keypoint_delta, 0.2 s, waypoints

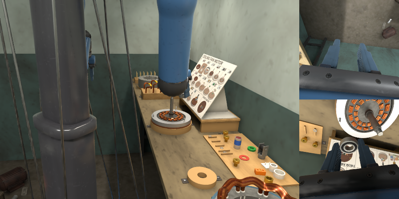R 168 327 1079, 21 96 16, -61 0 79, 39. L -328 299 1234, -3 97 25, -99 -1 -10, 40. Base. Camera 515, 1 32 95, 100 -2 0

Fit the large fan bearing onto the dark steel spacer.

R470480530497499513496499497 L500500500 B500500500
